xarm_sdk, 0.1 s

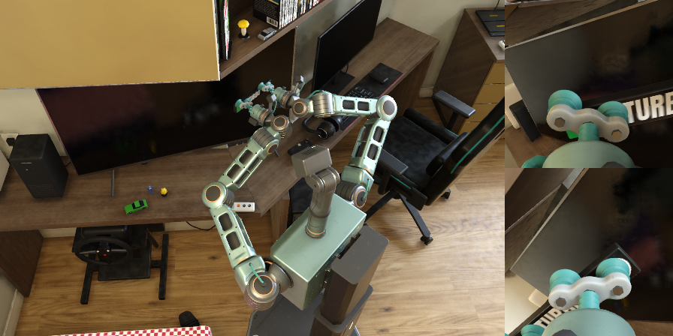R 553 -327 1338, 100 0 -1, 0 -87 -50, 0. L 553 -202 1338, 100 -1 0, -1 -87 -50, 0. Camera -314 716 2515, 42 -47 -78, -75 -66 0
right.set_servo_cartesian([553.0, -327.3, 1337.8, -90.9, -60.3, -89.3])
right.set_gripper_position(0)
left.set_servo_cartesian([552.7, -201.5, 1338.4, -90.0, -60.3, -90.4])
left.set_gripper_position(0)

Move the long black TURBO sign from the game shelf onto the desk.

right.set_servo_cartesian([552.6, -327.7, 1319.8, -90.0, -60.1, -89.4])
left.set_servo_cartesian([552.7, -201.0, 1319.5, -89.0, -60.1, -90.9])
